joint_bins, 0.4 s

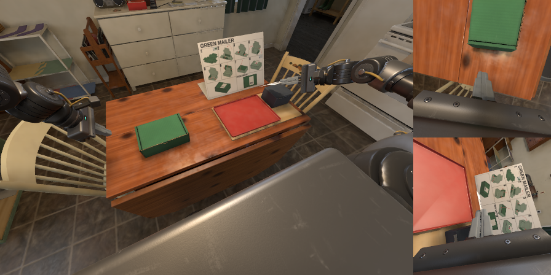R joints 107 95 -112 88 -30 37 -6, 506 -597 941, 72 52 -46, 53 0 85, 0. L joints 111 35 -114 107 -56 7 69, 563 187 899, 20 -26 -94, -97 6 -23, 0. Torso joints 631. Base. Head -24 55. Camera 116 -29 1316, 53 -24 -81, -41 -91 0

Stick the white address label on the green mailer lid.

117 119 132 196 151 61 168 0 128 128 128 128 128 128 128 0 128 128 128 128 128 128
